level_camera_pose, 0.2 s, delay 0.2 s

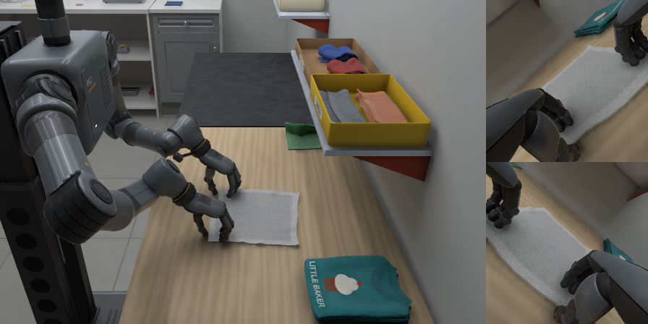R -76 764 918, 6 100 0, 100 -6 2, 29, tips 16 24 124, 26 69 125, 6 70 125, -15 69 121. L -60 765 1105, 4 100 -1, -98 4 19, 29, tips 17 -24 123, 26 -69 125, 6 -69 124, -15 -69 121. Base. Camera 782, 0 51 86, 100 0 0
R481691480506600500600494502029t500500500i500500500m500500500r500500500 L485691526504600499402504519029t500500500i500500500m500500500r500500500 B500500500

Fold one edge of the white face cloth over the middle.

R482692479505600500600495502000t505539485i499477493m500487496r500493500 L486692526504600499402504519000t505461484i499523492m500513496r500507500
